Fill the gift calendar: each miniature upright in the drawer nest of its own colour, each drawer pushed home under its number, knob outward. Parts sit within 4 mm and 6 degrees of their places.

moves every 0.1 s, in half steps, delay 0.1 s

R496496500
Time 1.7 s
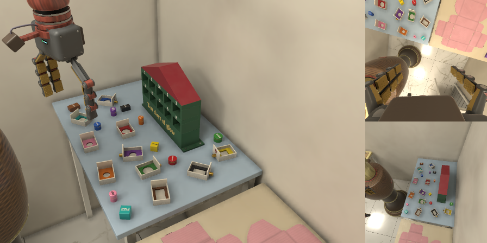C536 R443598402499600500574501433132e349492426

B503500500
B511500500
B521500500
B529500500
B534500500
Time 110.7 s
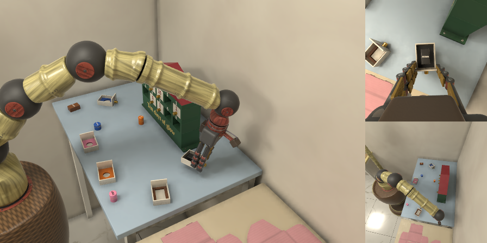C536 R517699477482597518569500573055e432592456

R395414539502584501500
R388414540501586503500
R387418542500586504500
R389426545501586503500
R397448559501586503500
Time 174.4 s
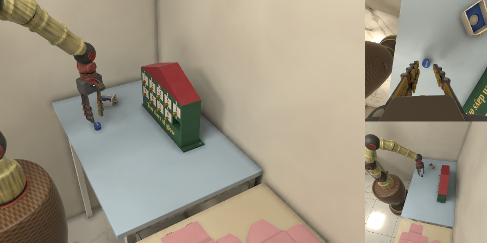C536 R413702542500600500567500574042e369564475

R502516497
R502528497
R503530499
R501528498
R501514498500500500484
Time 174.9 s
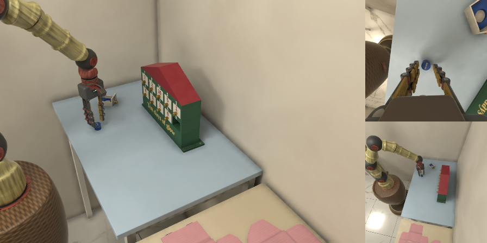C536 R413709542500600500567500574042e372567479

R499504497
hold
hold
hold
hold
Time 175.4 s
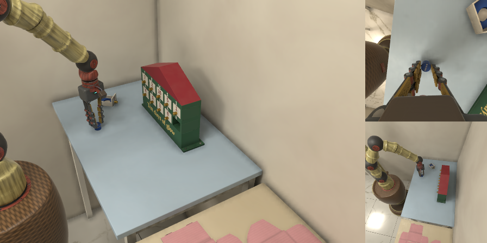C536 R413710542500600500567500574029e372568479

hold
hold
R501492510500496500500
R500484528500492500500
R501472558500486500500
R501462583500478500500
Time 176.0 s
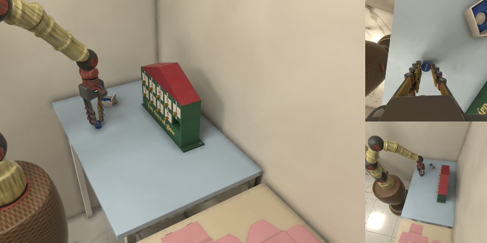C536 R413708546500600500564500577029e372568482

R503456605500470500500
R502458614500464500500
R503468617503460499500
R500478613503460499500
R501488599502466501500
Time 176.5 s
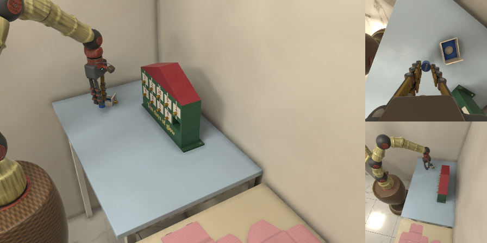C536 R414699576500600499537501593028e375574499

R501494583502474501500
R501498556503484499500
R501494531504492500500
R501494510504496500500
R500496500
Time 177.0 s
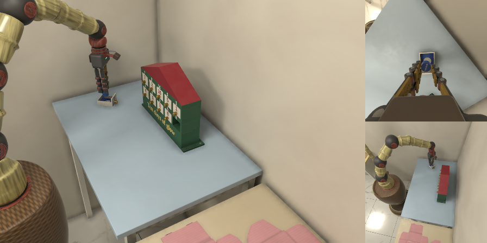C536 R414698594500600500520500598029e377580508

hold
hold
hold
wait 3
R501504498
R501514498
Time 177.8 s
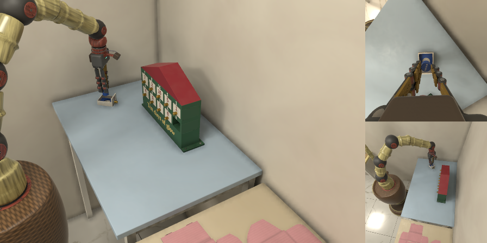C536 R414698594500600500520500598029e377580508

R501526498
R501534498
R501534498
R502528497
R502518497
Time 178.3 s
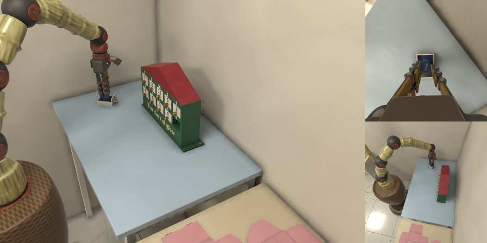C536 R414707594500600500520500598029e378583511

R499508497
R499500497
hold
hold
R499498497500500500536
hold
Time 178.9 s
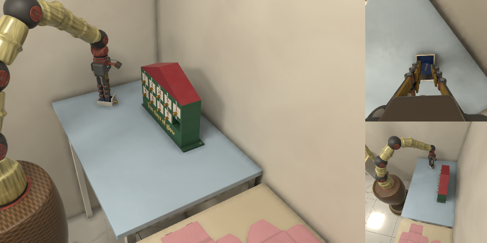C536 R415709594500600500520500598028e379584512

hold
hold
hold
hold
hold
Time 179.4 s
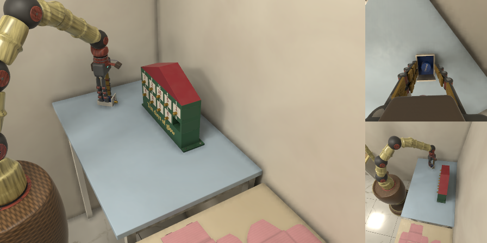C536 R414709594500600500520500598055e379584512

hold
hold
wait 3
R510500494502500505500
R520506493502500513500
R534512489504500521500
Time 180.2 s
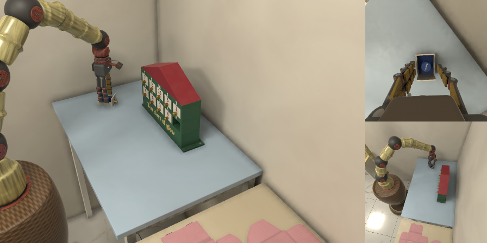C536 R416710594496600501520500598065e381585512

R539516488504500525500
R534512489504500521500
R522506494506500515489
R507498495
R501498494501500503500
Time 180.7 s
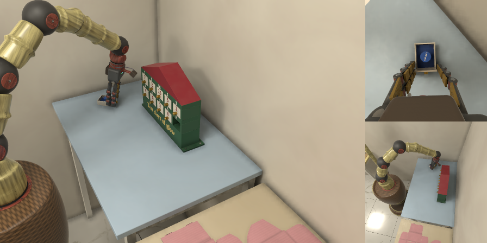C536 R424713592480598504520500598065e390589513

hold
hold
R501498498
hold
hold
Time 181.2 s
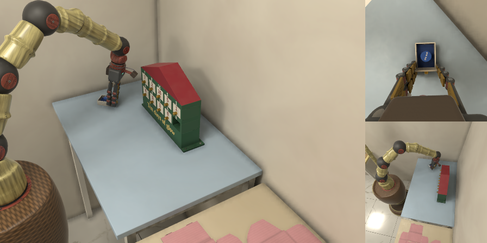C536 R424713592479598504520500598056e391590513

R501498498500502500496
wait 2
R499498497
R499496497
R499486497500506500500
R500472496500516500500
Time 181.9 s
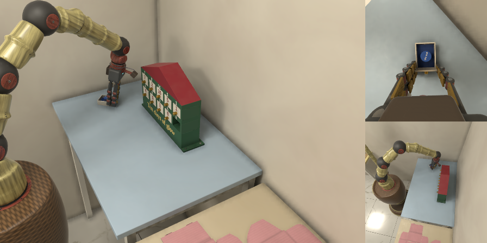C536 R424713592479598504521500598055e391590513

R500446496500530500500
R502426492500544500500
R514420480500560500500
R527426465500570500500
R544444442500574500500
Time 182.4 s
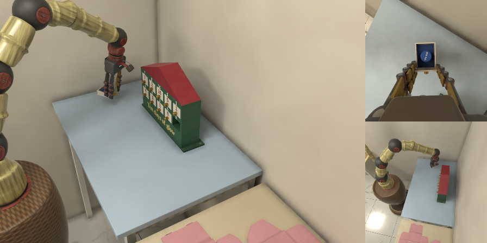C536 R425700590483598511552500585055e387581504

R556466421500576500500
R561486406500576500500
R558492397500576500500
R554496393497576501500
R554496393497578501500
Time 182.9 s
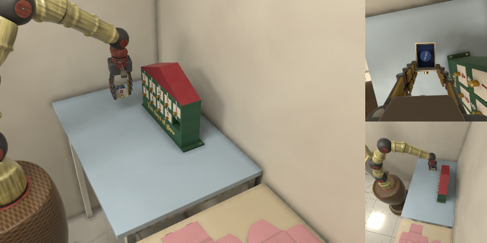C536 R439692569494598521595500530055e384571486

R554498393498578499500
R552498392498576499500
R554498393498576499500
R555496395497576501500
R557498396497572501500
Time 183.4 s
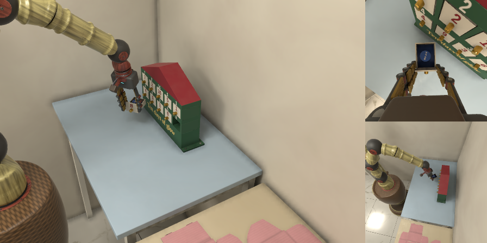C536 R453692541509598520591501458055e380566471

R558498397497568498500
R563498400497556498500
R565496406498542499500
R563496421498524499500
R556496438498510499500
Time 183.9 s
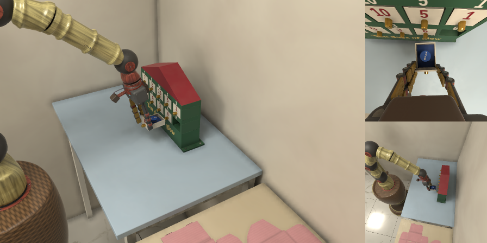C536 R469692514517598512554501416055e382565464

R542498459497504498500
R526498478
R511496493
hold
hold
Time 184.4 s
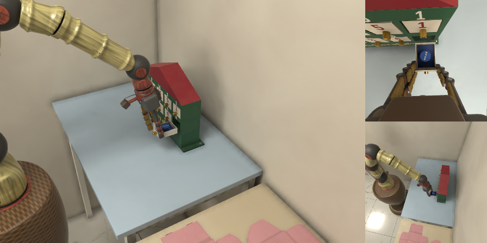C536 R479692504518598510550500413055e386566463

hold
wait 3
R497496501
hold
R497496501
hold
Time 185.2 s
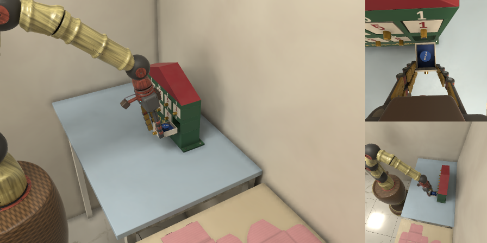C536 R479692505518598510550499413055e386566463

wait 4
R499496502
R502496504
R511498509
R520498514
R532496520
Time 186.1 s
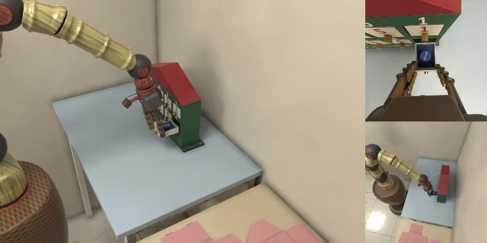C536 R482692507518598510550499413055e389567464

R537496523
R538500522
R531502518
R521502512
R512500507
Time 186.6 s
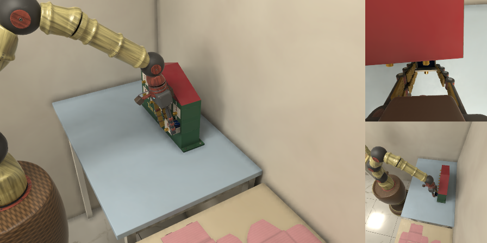C536 R491693512517598510550500413055e396571468

hold
R499496502
hold
hold
hold
R498496499500500500510
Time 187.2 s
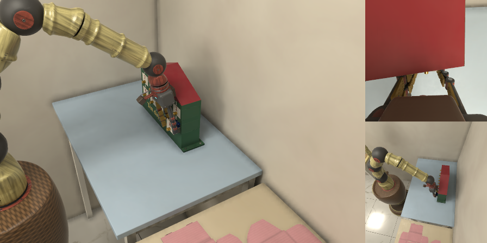C536 R492693513518598510550500413055e397571469

R498496499500500500508
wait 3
R497496498
R488494493501500498500
R476490486
R465486480502500497500
R462488478503500495500
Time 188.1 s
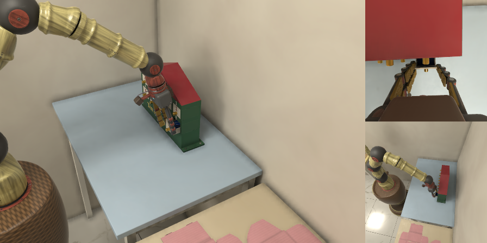C536 R488692510519598511550500413064e393569466

R477492476503500495500
R498494476505500496500
R514496480
R522498485
R529498498
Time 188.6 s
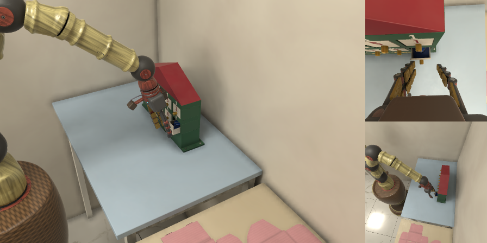C536 R488691505522597513550501413064e390568463

R531496511
R526496515
R519496511
R512496507
R507496504
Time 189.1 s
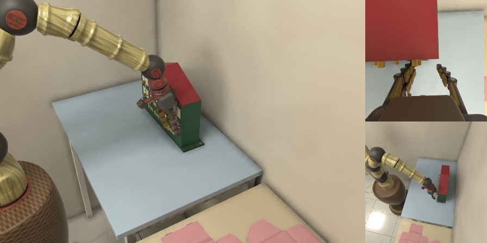C536 R495691508522597513550501413064e396570465

hold
R499496502
hold
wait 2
R487484499
R470470499
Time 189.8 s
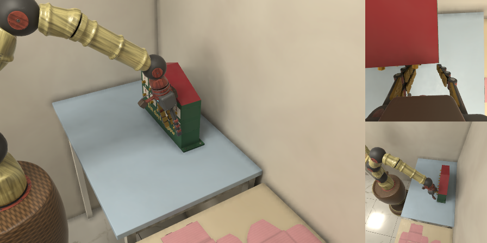C536 R495691508522597513550500413064e395570465

R441450499
R416438498500500500540
R396438496500500500540
R391450493499500502540
R400470494499500502540
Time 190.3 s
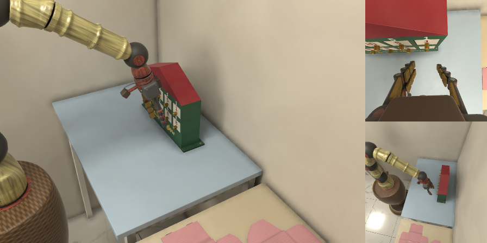C536 R479679508523596514550500413064e378563460

R418486495499500502540
R445496496499500502540
R468498496499500502540
R485500498501500503540
R494500499501500503534
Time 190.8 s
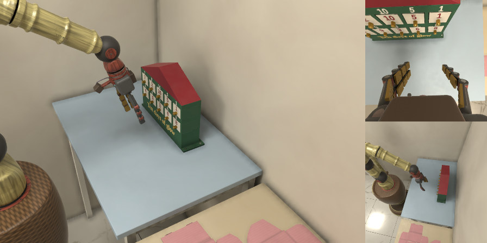C536 R460675507524596513550499413103e362560454

R498498496
hold
hold
hold
hold
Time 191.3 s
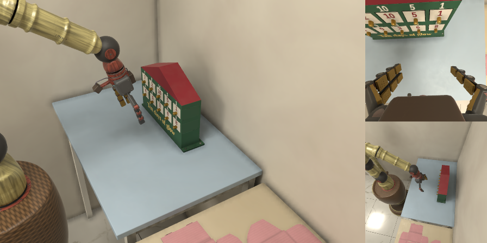C536 R459676506523597513550500413132e362560454

hold
hold
hold
hold
hold
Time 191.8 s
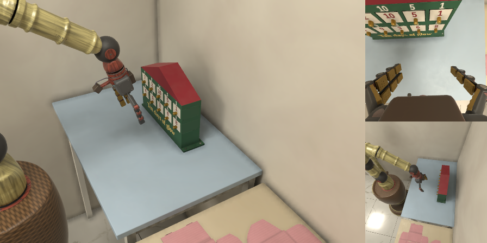C536 R459676506523597513550500413132e362560454

hold
hold
hold
hold
hold
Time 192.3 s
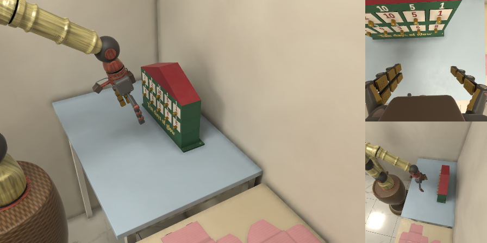C536 R459676506523597513550500413132e362560454

done
